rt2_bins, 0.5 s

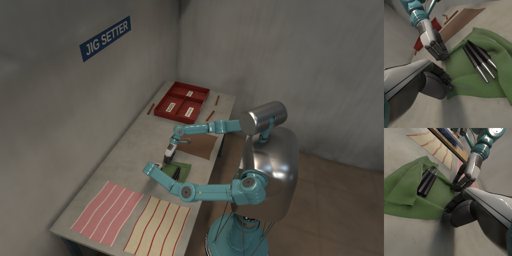R 581 -86 15, 0 1 -100, 29 96 1, 0, tips 16 48 120, 20 61 125, 4 57 124. L 600 54 14, 0 -1 -100, -19 98 -1, 0, tips 17 -48 120, 21 -60 125, 4 -57 124. Base. Camera 168 943 1292, 20 -73 -66, -95 -31 6

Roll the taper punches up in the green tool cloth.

0 123 129 144 127 129 127 255 128 129 127 128 128 128 128 127 128 125 130 147 129 129 128 255 128 127 128 128 128 128 128 128 128 128 128 128
